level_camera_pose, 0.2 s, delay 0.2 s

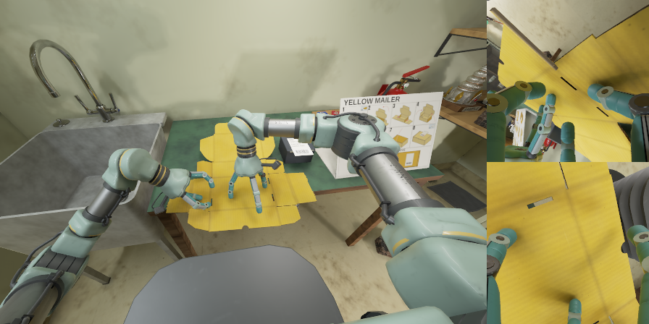R 27 489 353, 11 94 -31, -71 -15 -69, 135, tips 0 -74 149, 71 41 146, -55 45 150. L -128 482 342, 65 75 13, -75 62 21, 57, tips 0 35 146, 33 -19 146, -32 -19 146. Base. Head -9 43. Camera 520, 0 69 72, 100 0 0
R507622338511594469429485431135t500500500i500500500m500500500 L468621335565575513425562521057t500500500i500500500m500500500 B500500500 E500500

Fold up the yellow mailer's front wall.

R508620343505591458419479446142t500494498m486496497 L468622335566574512425563521066t500513502i500499500m499500500
